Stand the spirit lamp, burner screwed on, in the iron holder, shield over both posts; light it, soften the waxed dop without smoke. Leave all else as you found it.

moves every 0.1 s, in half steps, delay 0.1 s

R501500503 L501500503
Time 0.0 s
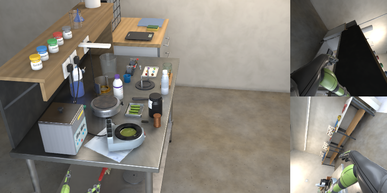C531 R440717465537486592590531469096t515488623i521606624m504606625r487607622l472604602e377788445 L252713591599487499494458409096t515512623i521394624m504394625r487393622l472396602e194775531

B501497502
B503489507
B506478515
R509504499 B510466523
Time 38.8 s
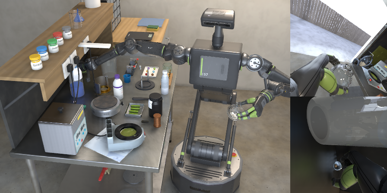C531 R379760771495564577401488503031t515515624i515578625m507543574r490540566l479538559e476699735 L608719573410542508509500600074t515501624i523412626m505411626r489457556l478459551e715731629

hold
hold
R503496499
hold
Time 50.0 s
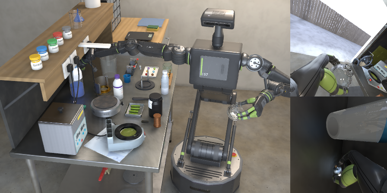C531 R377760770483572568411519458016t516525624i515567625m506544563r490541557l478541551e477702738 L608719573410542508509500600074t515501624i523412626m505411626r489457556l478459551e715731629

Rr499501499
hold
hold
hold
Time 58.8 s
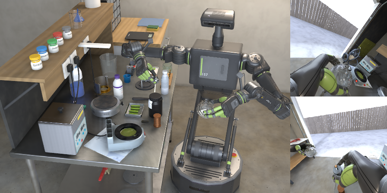C531 R508698618563571468468486406016t515525624i515567625m506545563r490543556l478542551e472701723 L568708564415543531534500594074t515501624i524412626m506411626r489457556l478459551e674734599

B497504462
B497505454
B496505448
B495506441
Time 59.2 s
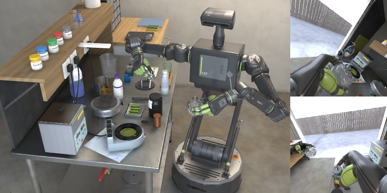C531 R501698633558571459455486412016t515525624i515567625m506545563r490543556l478542551e480701743 L552708572420543542547500588074t515501624i524412626m506411626r489457556l478459551e662734591

B495506435
B495507430
B495508425
B494508422
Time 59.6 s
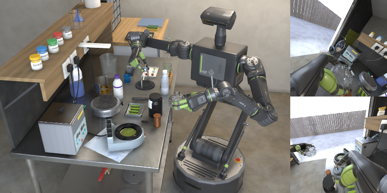C531 R494698654550571450440486421016t515525624i515567625m506545563r490543556l478542551e491701762 L534708584429543556562500579074t515501624i524412626m506411626r489457556l478459551e648734584

B494508419
B494508418
B494508416
B494508416
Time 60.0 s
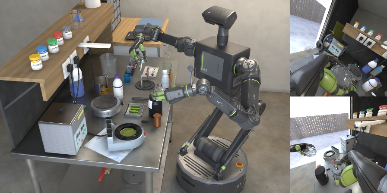C531 R491698682536571439423486438016t515525624i515567625m506545563r490543556l478542551e514701788 L513708605445543571579500561074t515501624i524412626m506411626r489457556l478459551e624734578

B494509417
B494509419
B494508420
B494507424
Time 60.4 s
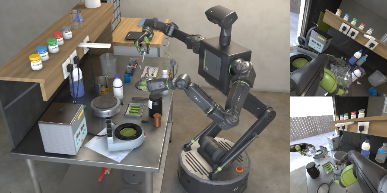C531 R497697715518571432409486462016t515525624i515567625m506545563r490543556l478542551e551701812 L497708635466543584593500537074t515501624i524412626m506411626r489457556l478459551e592734579

B495507428
B495507432
B495506438
B496505445
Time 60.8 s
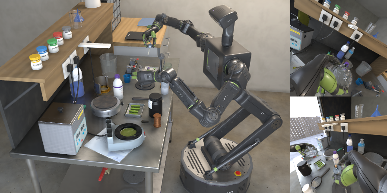C531 R505698735505571429403486479016t515525624i515567625m506545563r490543556l478542551e573701820 L490708656482543588598500520074t515501624i524412626m506411626r489457556l478459551e576734583

B497505452
B497504458
B497503466
B498502474
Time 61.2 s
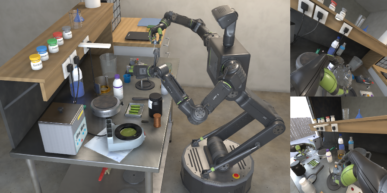C531 R513698749495571429401486493016t515525624i515567625m506545563r490543556l478542551e594701824 L488708673495543590600500506074t515501624i524412626m506411626r489457556l478459551e562734589

B499502483
B499501491
hold
hold
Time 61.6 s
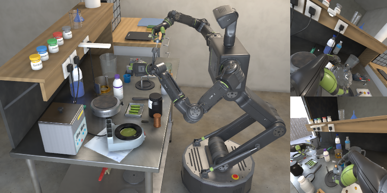C531 R517698753492571430401486497016t515525624i515567625m506545563r490543556l478542551e603701825 L488708679499543590600500502074t515501624i524412626m506411626r489457556l478459551e557734592

R498496493 L505498504
R473488468499494496500 L511510529
R445480439498488489500 L518522559
R427480423498486487500 L521528575
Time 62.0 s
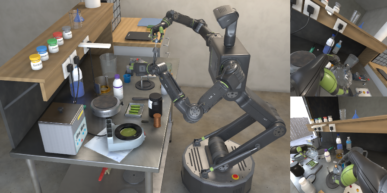C531 R511696747498570429401490493016t515525624i515567625m506545563r490543556l478542551e590702822 L490711685498543590600500502074t515501624i524412626m506411626r489457556l478459551e556736595

R426478418498486487500t501510498i501491498 L523526575
R431476418498486487500t501512497i501489497 L526524574
R434476421498486489500t501514497i501487497 L528524573
R434476421498486489500t501515496i502485496e406478422 L528524573e492516529
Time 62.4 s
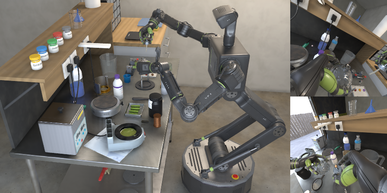C531 R497692732512568428401499483016t516525624i515567625m506545563r490543556l478542551e569703812 L494716700498543590600500502074t515501624i524412626m506411626r489457556l478459551e554740602

R438478426498486489500t502517495i503483495e421476423 L525522570e492522550
R462486451t501519495i503481494 L515512543e495522540
R487496481498498499500t501518495 Le499512516
R503496499t501515496i503484495
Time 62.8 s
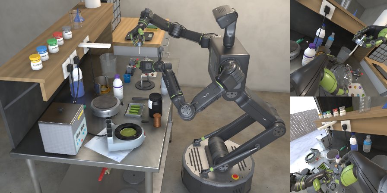C531 R486689720523566428403506475015t516526624i515567625m506545563r490543556l478542551e552698797 L497721711498543590600500502074t515501624i524412626m506411626r489457556l478459551e552744612

Rt500509498i502490497 L505494497502500501500
Rt500507498i501492498
hold
R503498497 L501498498
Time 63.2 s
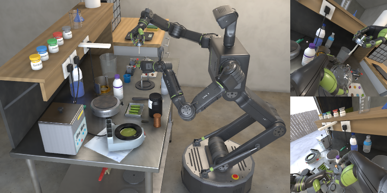C531 R487689720522566428403505475016t515525624i515567625m506545563r490543556l478542551e552699797 L498720711498542591600500502074t515501624i524412626m506411626r489457556l478459551e552744612

R515498492
R530498487503500499500
R537498485
R537498483503500499500
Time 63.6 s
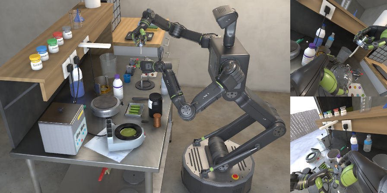C531 R490689719522566429403506475016t515525624i515567625m506545563r490543556l478542551e553699798 L498720712498543590600500502074t515501624i524412626m506411626r489457556l478459551e552744612

R535500482
R532502486
R522510491501498498500
R511520493
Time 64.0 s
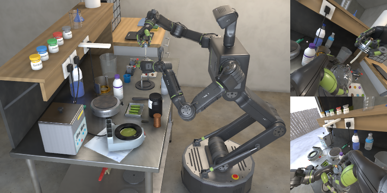C531 R497690716522567429403506475016t515525624i515567625m506545563r490543556l478542551e555699800 L498720711498543591600500502074t515501624i524412626m506411626r489457556l478459551e552744612

R504534495
R501542496
R501544498e513518513
R501540496
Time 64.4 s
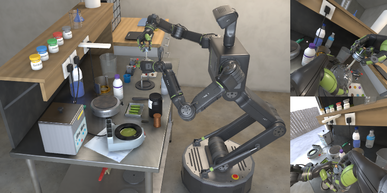C531 R497699715524567429404507475016t515525624i515567625m506545563r490543556l478542551e557703802 L498720712498542591600500502074t515501624i524412626m506411626r489457556l478459551e553744612

R502534494
R500530494
R499516496
hold
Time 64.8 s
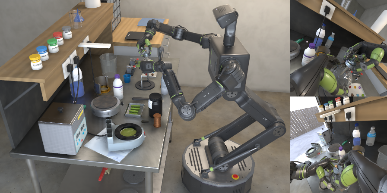C531 R497705714524567429404507475016t515525624i515567625m506545563r490543556l478542551e558706803 L498720712498543590600500502074t515501624i524412626m506411626r489457556l478459551e553744612

hold
hold
hold
hold
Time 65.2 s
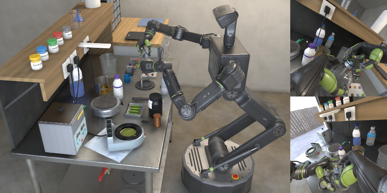C531 R497705714524567429404507475016t515525624i515567625m506545563r490543556l478542551e558706803 L498720712498543590600500502074t515501624i524412626m506411626r489457556l478459551e553744612

R505496497
hold
hold
hold
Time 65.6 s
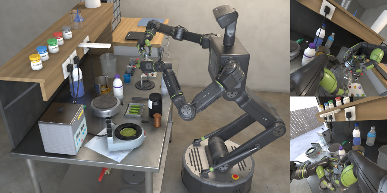C531 R497705714524567429404507475016t515525624i515567625m506545563r490543556l478542551e558706803 L498720711498543590600500502074t515501624i524412626m506411626r489457556l478459551e553744612

R503498499
R503502499
R503506499
R503506499
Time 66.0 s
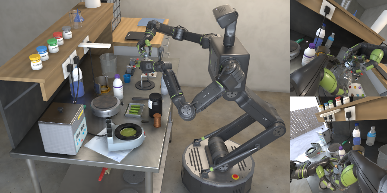C531 R497706714524567429404507475016t515525624i515567625m506545563r490543556l478542551e558706803 L498720711498543590600500502074t515501624i524412626m506411626r489457556l478459551e553744612

R503506499
R503506497
R503506497
R503504499
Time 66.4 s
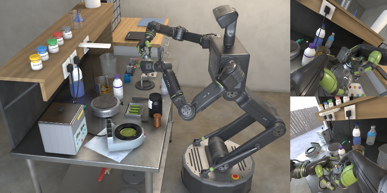C531 R497708714524567429404507474016t515525624i515567625m506545563r490543556l478542551e558707804 L498720712498543590600500502074t515501624i524412626m506411626r489457556l478459551e553744612

R503504499
R503496499
hold
hold
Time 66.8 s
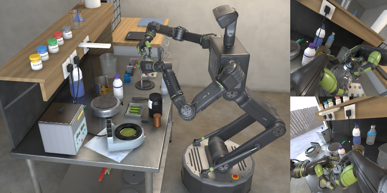C531 R497708715524567429404507475016t516525624i515567625m506545563r490543556l478542551e559707804 L498720712498543590600500502074t515501624i523412626m506411626r489457556l478459551e553744612

hold
Lt503459496i499521499m499521496
hold
Rt499507499i501494499
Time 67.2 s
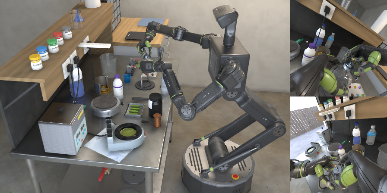C531 R497708715524567429404507475016t516525624i515567625m506545563r490543556l478542551e558707804 L498720712498543590600500502074t515501624i524412626m505411625r489457556l478459551e553744612

Rt499499502i501503502m500497509
Rt499484503i503520503m499501533r500499502l500500501
Rt499471501i506527501m498533556r500499504l500500503
Rt500467498i505528498m497555549r500499506l501497504
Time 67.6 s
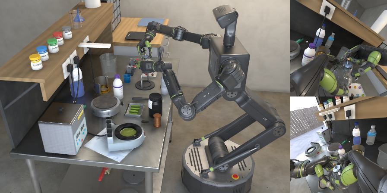C531 R497708715524567429404507475031t515516626i517581628m506542588r490542557l478542552e558707804 L498720712498542591600500502074t515501624i524412626m505411625r489457556l478459551e553744612

Rt501478496i506520496m501551524r500499504l501497505
Rm502531504l501499505 Lt503458495i499520498m501521496
Rm502515500r500500502
Rr500500502l500500502
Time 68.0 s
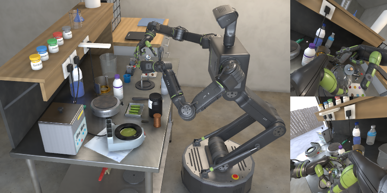C531 R497708715524567429404507475096t515488623i524606624m506601625r490541562l479539558e558707804 L498720711498543590600500502072t515500624i524414626m505412626r489457556l478459551e553744612

Rr500500502
Rr500500502l500500501
R501492496501496504500t500516502i500489501m500489500r500499502
R501484496505482510500t500517502i500488501m500488500
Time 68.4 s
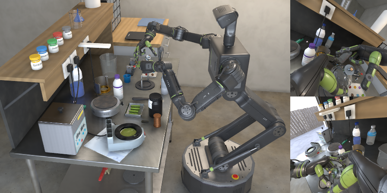C531 R497708714524567430404507474096t515488623i524605624m506606625r490541565l478539560e558707804 L498720712498543590600500502072t514500624i525414626m505412626r489457556l478459551e553744612

R501476496508472515500t500514501i500488500m500489500
R501472496507468517500t500508500i500490500m500488500
R501476496506468519500t500503500i500497500m500497500
R503484497508468520500t500502500i500497500m500498500 Lt505458495
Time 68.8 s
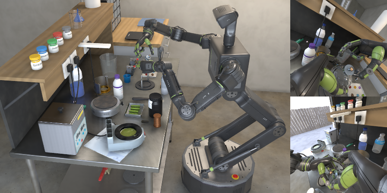C531 R497703714529573438410498456067t516507625i524588625m506589626r490540566l478539560e555706800 L498720711498543590600500502072t514500624i525414626m505412626r489457556l478459551e553744612

R503490499509468518500t500503500m500498500
R503494499507468517500t500511499i499494500m500493499r500500498l501500498
R503496497507468517500t499500500i500499500m500499500r500499500l501500500
R505496497507468517500i500499500m500499500r500500501
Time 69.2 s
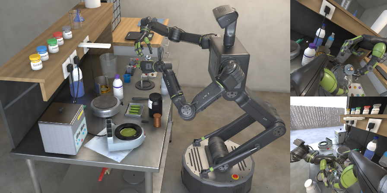C531 R498702715533580450424490436056t515513625i523585625m506585625r490540565l479539559e551706796 L498720711498543590600500502072t515500624i525414626m505412626r489457556l478459551e553744612

R505496497506468519500t500495500i500501500r500500501l500500501
R504496499506470519500
R505496497509470518500
R505494497509468518500
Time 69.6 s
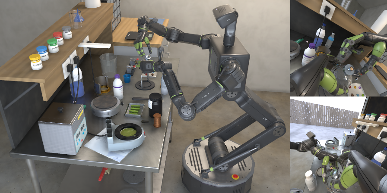C531 R498702715532587462443485419062t515508625i523585625m506585625r490540566l479539560e547705791 L498720711498543590600500502072t515500624i525414626m505412626r489457556l478459551e553744612

R505496497507468517500
R505496497507468517500e486484478
R504496499507468517500
R506494500509468518500
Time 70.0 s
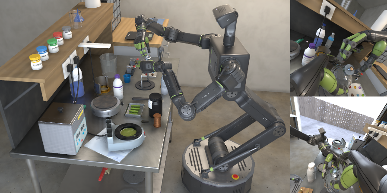C531 R499702715528592474466484407062t515508625i523585625m506585625r490540566l479539560e544702786 L498720711498542591600500502072t515500624i525414626m505412626r489457556l478459551e553744612

R507496498509470518500
R507496498507468517500
R504496499507468517500
R507496498507468517500
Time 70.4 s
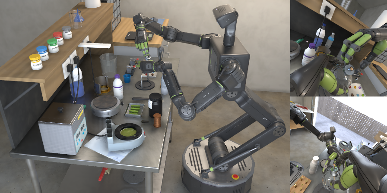C531 R499702716519597486494487401062t515508625i523585625m506585625r490540566l479539560e541698780 L498720711498543590600500502072t515500624i525414626m505412626r489457556l478459551e553744612

R507496498509470518500
R506496500509470518500
R506496500507468517500 Li497520498
R509494499507468517500
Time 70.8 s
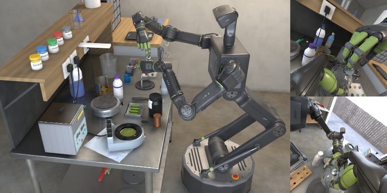C531 R500702716510599494515493401062t515508625i523585625m506585625r490540566l479539560e540696776 L498720711498542591600500502072t515500624i525414626m505412626r489457556l478459551e553744612

R506498500508472515500e499484489
R506510500506478513500
R504522501504486508500e504500508
R502530501e504508512
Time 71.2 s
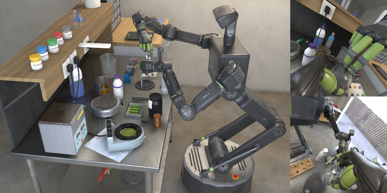C531 R500703717500600500534500406062t515508625i523585625m506585625r490540566l479539560e539694774 L498720711498542591600500502072t516500624i523414626m505412626r489457556l478459551e553744612

R499528502e504510512
R499520504
R496508505
R496502505
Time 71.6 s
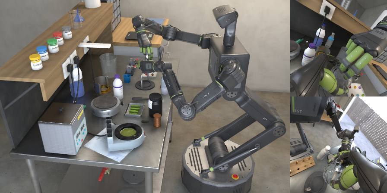C531 R499709718500600500535500406062t515508625i523585625m506585625r490540566l479539560e540696777 L498720711498542591600500502072t516500624i523414626m505412626r489457556l478459551e553744612

R496496507
R496492507
R496490505
R499490504 Lt502458495m501521496
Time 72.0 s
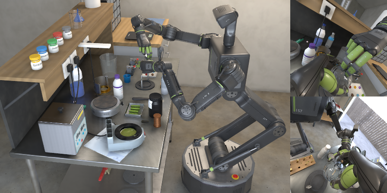C531 R498708719500600500535500406062t515508625i523586625m506585625r490540566l479539560e540695776 L498720711498543590600500502072t516500624i523414626m505412626r489457556l478459551e553744612

R499490502
R499490502
R499490504
R499490504
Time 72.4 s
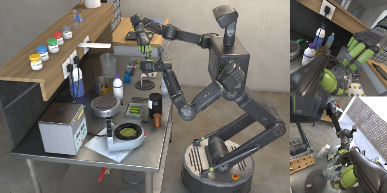C531 R497707720500600500535500406062t515508625i523586625m506585625r490540566l479539560e540694776 L498720711498543591600500502072t515500624i523414626m505412626r489457556l478459551e553744612

R499492504
R502492501
R506494496
R511500485
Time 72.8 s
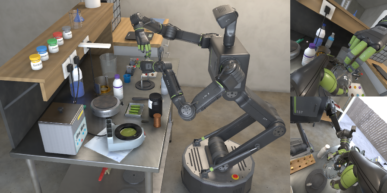C531 R497705720500600500535501406062t515508625i523586625m506585625r490540566l479539560e540693775 L498720711498543590600500502072t515500624i523414626m505412626r489457556l478459551e553744612

R510506478
R505512474
R501512479
R500506487
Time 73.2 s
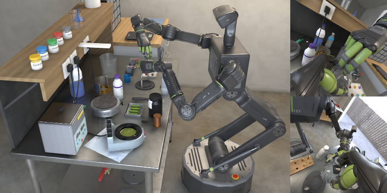C531 R498707716500600501535501406062t515508625i523586625m506585625r490540566l479539560e539694774 L498720711498542591600500502072t515500624i523414626m505412626r489457556l478459551e553744612

hold
hold
hold
R504498501499536502500
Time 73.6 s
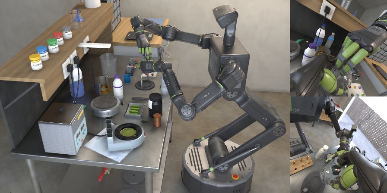C531 R498708715500600501535501406062t515508625i523586625m506585625r490540566l479539560e539695773 L498720711498542591600500502072t515500624i523414626m505412626r489457556l478459551e553744612

R504498499499572502500
R504498501500586500500e532502568
R504498501498588499500
R503498499497588501500
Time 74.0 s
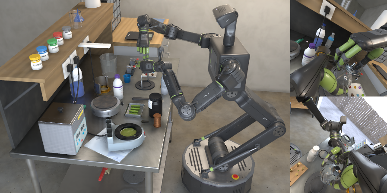C531 R498708715500600501486501401062t515508625i523586625m506585625r490540566l479539560e543696783 L498720711498543590600500502072t515500624i523414626m505412626r489457556l478459551e553744612

R503498497499582502500
R503498497500552500500
R503498499498520499500
hold
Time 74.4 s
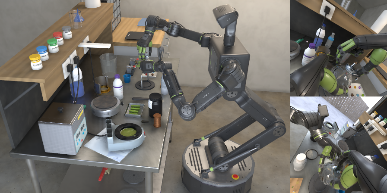C531 R498708715500600500442500418062t515508625i523586625m506585625r490540566l479539560e548694791 L498720711498542591600500502072t515500624i523414626m505412626r489457556l478459551e553744612

hold
R503498499502484501500t500505500i500495500m500495500
R503498499502468501500
R503498497500462500500i500495500m500496500
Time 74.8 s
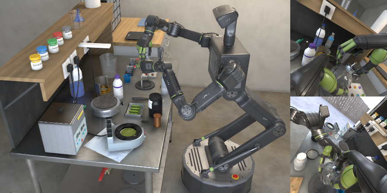C531 R498708715499600500448500414057t515511625i523583625m506582625r490540566l479539560e548694791 L498720711498543590600500502072t515500624i523414626m505412626r489457556l478459551e553744612

R505498497500462500500t500503500i500499500
R504498499500462500500t500509499i500496500m500496499r500501498l500500498
R504496499500462500500t500503500i500498500m500498500r500501500l500500499
R503498497500462500500t500498500i501500500m501500500r500500501l500500501
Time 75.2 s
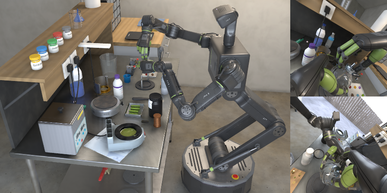C531 R498708715499600500478500402045t515518624i523578625m506578625r490541565l479539559e545696787 L498720711498543590600500502072t515500624i523414626m505412626r489457556l478459551e553744612

R503498497500466500500i500501500m500502500l500500501
R503498499500478500500m500501500
Rt500499500
hold
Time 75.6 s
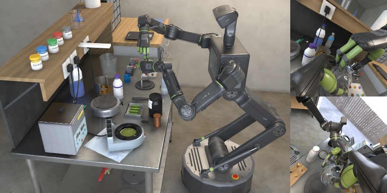C531 R498708715499600500495500400050t515514624i524579625m506579625r490540566l478539560e543697784 L498720711498542591600500502072t515500624i523414626m505412626r489457556l478459551e553744612

hold
R503498497
R503498492
R501498490
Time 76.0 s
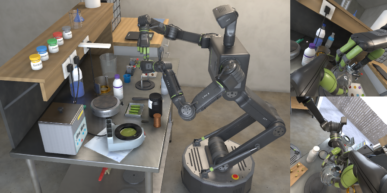C531 R498708715499600500495500400050t515514624i523579625m506579625r490540566l478539560e543697783 L498720711498543591600500502072t515500624i523414626m505412626r489457556l478459551e553744612

R501496492
R502496494
R502496494
R502496494
